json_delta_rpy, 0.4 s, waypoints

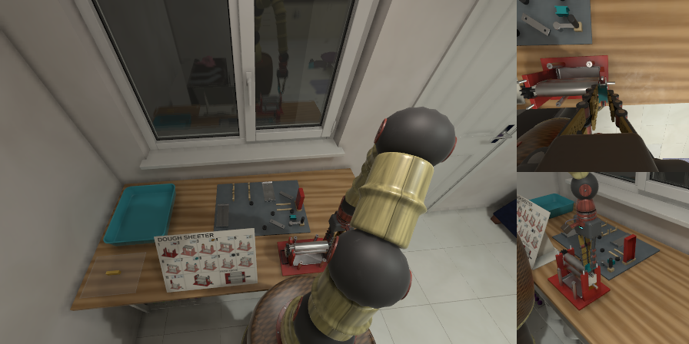R 255 -333 193, 0 0 -100, -37 -93 0, 18. Base. Camera 45 150 1089, 60 -31 -74, -46 -89 0

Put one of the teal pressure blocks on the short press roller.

{"arm": {"position": {"x": 0.6, "y": 2.2, "z": -9.7}, "rotation": {"roll": -3.8, "pitch": 1.6, "yaw": -0.1}, "grip": 0.00}, "base": {"forward": 0.3, "left": 0.1, "turn_left": 0.0}}
